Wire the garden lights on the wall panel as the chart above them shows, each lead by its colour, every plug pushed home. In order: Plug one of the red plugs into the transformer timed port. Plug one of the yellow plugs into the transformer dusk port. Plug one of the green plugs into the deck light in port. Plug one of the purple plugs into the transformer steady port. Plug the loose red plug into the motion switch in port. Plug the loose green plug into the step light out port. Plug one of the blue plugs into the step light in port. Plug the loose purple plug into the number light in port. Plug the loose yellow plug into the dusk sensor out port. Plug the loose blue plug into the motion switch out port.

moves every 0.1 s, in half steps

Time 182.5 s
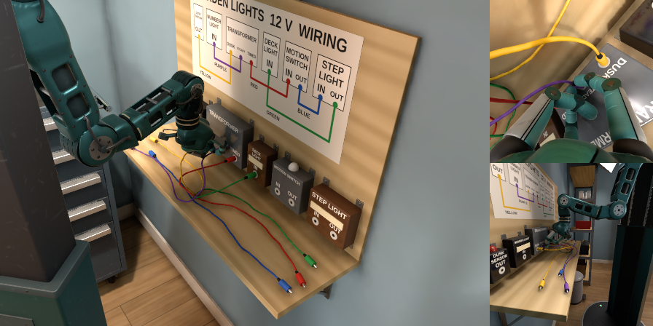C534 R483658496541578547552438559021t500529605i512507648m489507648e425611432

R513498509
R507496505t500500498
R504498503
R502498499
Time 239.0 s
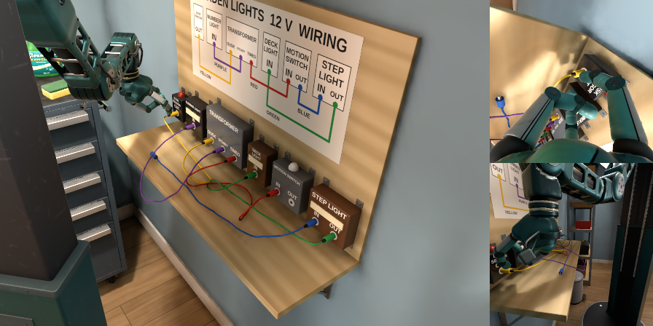C534 R440652545556577530568436537035t500530607i520512653m480512652e416596471

R513492420500446500500
R519498412499438498500
R520502410499434498500
R521502411500434500500
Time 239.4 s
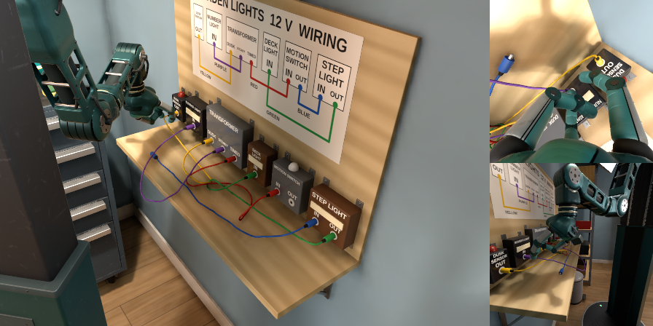C534 R443652527536577553544436563035t500530607i520512653m480512652e418608447

R522502413500434500500
R522502415499436498500
R521504416499436498500
R520506419501434497500
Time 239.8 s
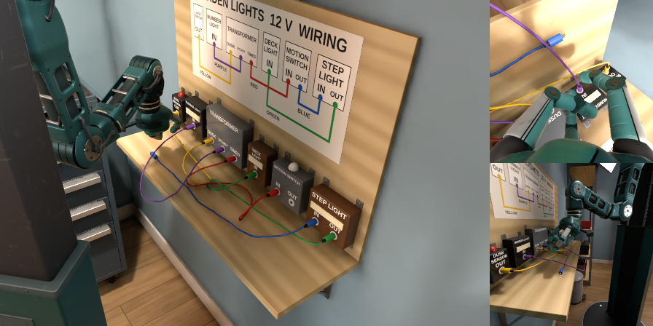C534 R447652509507577564509436576035t500530607i520512653m480512652e418612429

R516520425502438499500
R513538436500446500500
R503556456499462498500
R496566479499480498500
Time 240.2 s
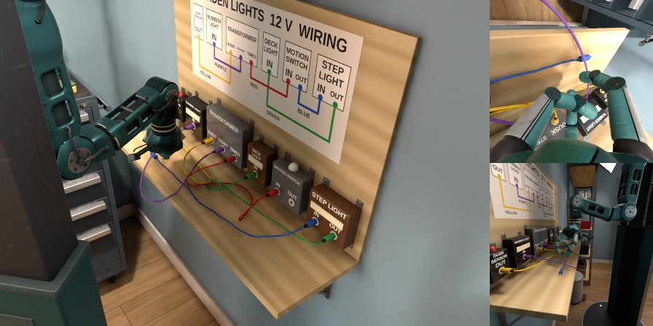C534 R448662497484576563482435574035t500530607i520512653m480512652e415613422

R492562493
R494550501
R496530502499500498500
hold
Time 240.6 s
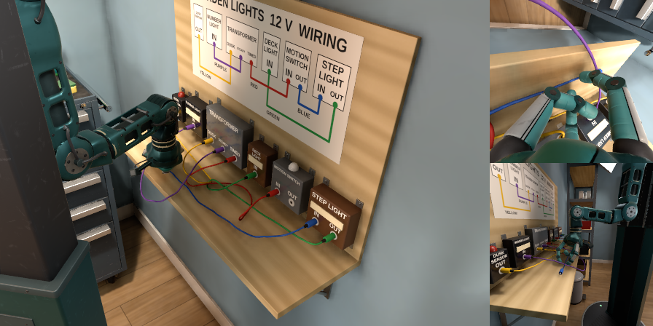C534 R447671497484577562481436574035t500530607i520512653m480512652e415613421

R500500500
hold
hold
R492502511
R481504525
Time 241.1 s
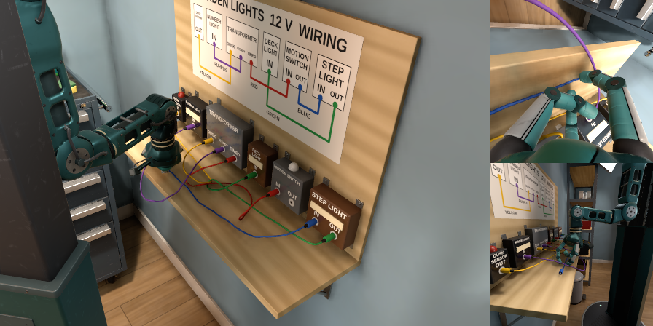C534 R446671498484577562481436574035t500530607i520512653m480512652e415613421

R476504532
R475504535
R478502531
R481502525
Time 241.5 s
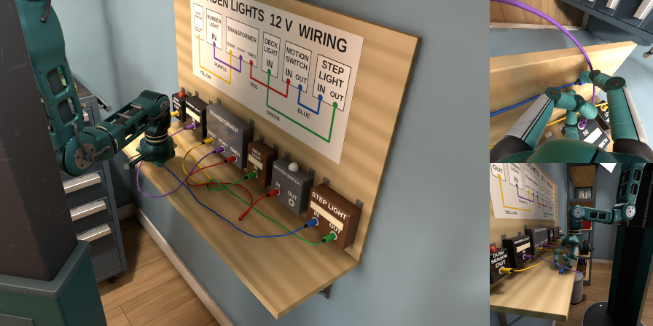C534 R441672505484577562481436574035t500530607i520512653m480512652e416613424

R489502514
hold
hold
hold
Ri495497500m505497500
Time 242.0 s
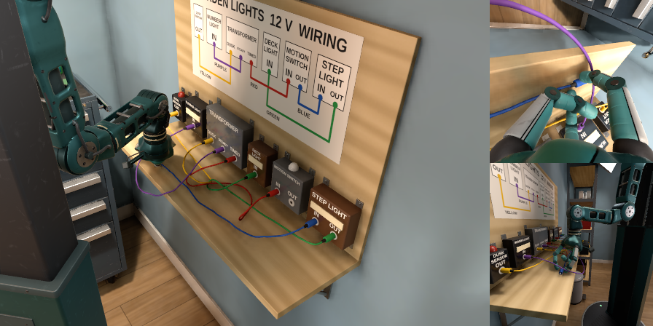C534 R440672507484577562481436574035t500530607i520512653m480512652e417613425

Ri487493495m512493496
Ri486492493m514492493
Ri486492492m514492492
Ri486492491m514492491
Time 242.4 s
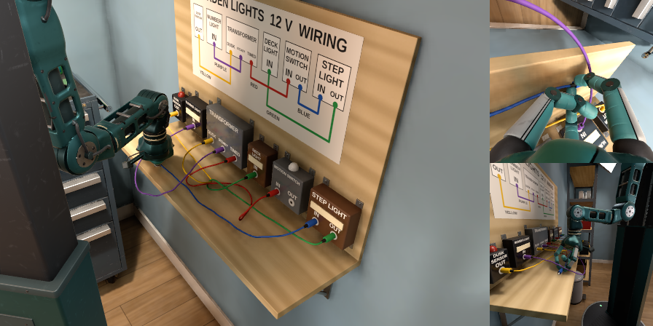C534 R440672507484577562481436574022t500530607i512507650m488507649e417613425

hold
hold
Rt500499498
Rt500499497
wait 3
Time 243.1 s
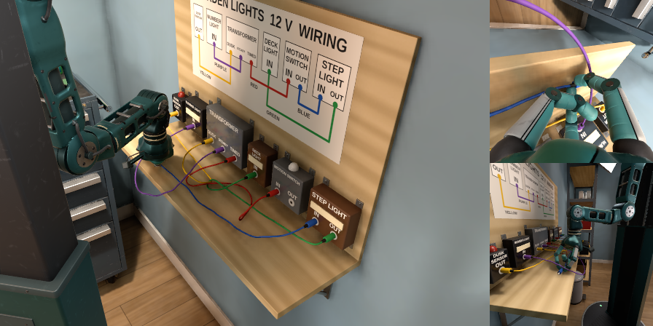C534 R440672507484577562481436574021t500529604i512507650m489507649e417613425

R515494481
R531488460
R541480448
R542470445502506499500
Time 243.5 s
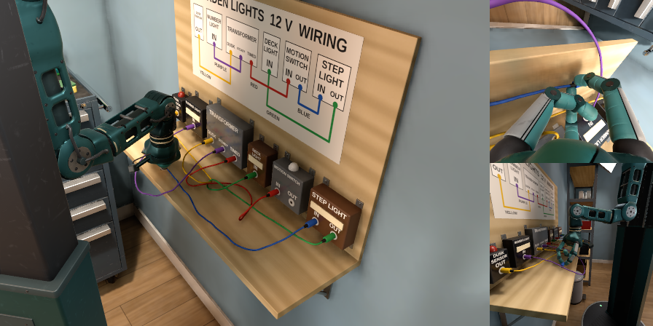C534 R447669498484577562481436574021t500529604i512507650m489507649e415613421

R529444454502522499500
R516422465500540500500
R513428462500556500500
R516446452502566499500
